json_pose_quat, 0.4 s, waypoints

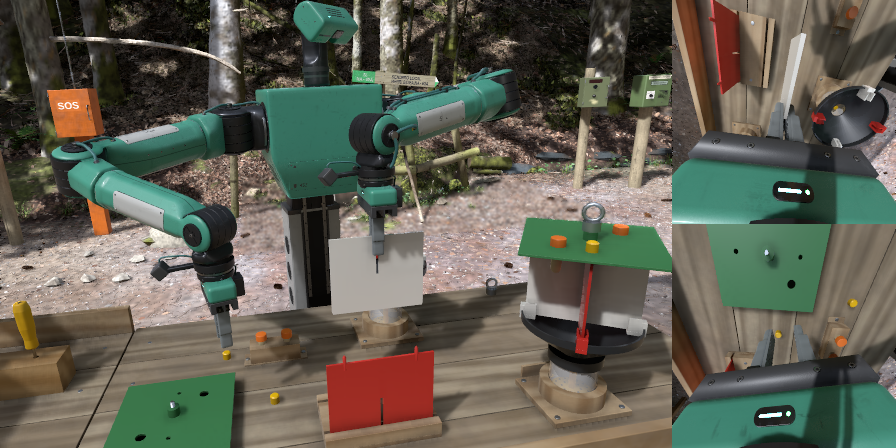R 574 -348 932, 0 1 -100, -99 -11 0, 29. L 610 -56 1072, 1 0 -100, -99 14 -1, 4. Base. Camera 1353 -361 1368, -91 28 -29, 30 95 -4
{"right": {"position": [0.574, -0.348, 0.932], "rotation": [0.002, -0.745, 0.667, 0.001], "gripper": 0.029}, "left": {"position": [0.610, -0.056, 1.072], "rotation": [0.002, -0.656, 0.755, -0.004], "gripper": 0.004}, "base": [0.000, 0.000, 0.000]}

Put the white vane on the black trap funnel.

{"right": {"position": [0.574, -0.349, 0.932]}, "left": {"position": [0.502, 0.003, 1.138], "rotation": [0.001, -0.656, 0.755, 0.001], "gripper": 0.000}}
